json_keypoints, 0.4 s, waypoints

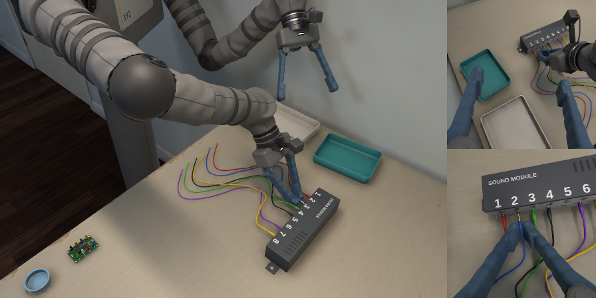R 612 -225 20, 52 -22 -83, -39 -92 0, 4. L 584 -39 210, 38 -56 -73, -86 -52 -5, 124. Camera 625 -815 718, -23 69 -69, 95 32 0
{"right": {"points": [549.9, -199.3, 118.9, 617.2, -214.0, 19.9, 607.8, -236.4, 19.8]}, "left": {"points": [538.2, 28.5, 298.1, 522.7, -76.2, 206.6, 645.9, -1.9, 214.1]}}

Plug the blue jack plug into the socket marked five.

{"right": {"points": [546.1, -198.5, 135.4, 612.4, -215.2, 36.3, 604.6, -233.6, 36.2]}, "left": {"points": [538.4, 28.6, 298.0, 522.9, -76.1, 206.4, 646.0, -1.8, 214.0]}}
